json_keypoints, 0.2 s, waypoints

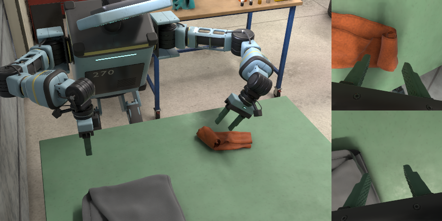R 598 -194 164, 9 -1 -100, -99 6 -9, 61. L 538 341 86, -5 -58 -81, -10 -81 58, 60. Base. Camera 1702 -267 1091, -77 24 -59, 30 95 0
{"right": {"points": [586.7, -193.5, 283.3, 638.0, -197.0, 167.5, 557.5, -191.8, 160.1]}, "left": {"points": [544.3, 410.9, 183.1, 534.0, 308.9, 109.0, 541.5, 373.3, 62.4]}, "base": [0.0, 0.0, 0.000]}

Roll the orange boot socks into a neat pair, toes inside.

{"right": {"points": [587.1, -192.6, 282.6, 638.4, -196.1, 166.8, 557.9, -190.9, 159.4]}, "left": {"points": [534.9, 369.5, 197.8, 532.4, 286.2, 104.6, 535.1, 349.3, 74.4]}, "base": [0.3, 0.1, 0.000]}
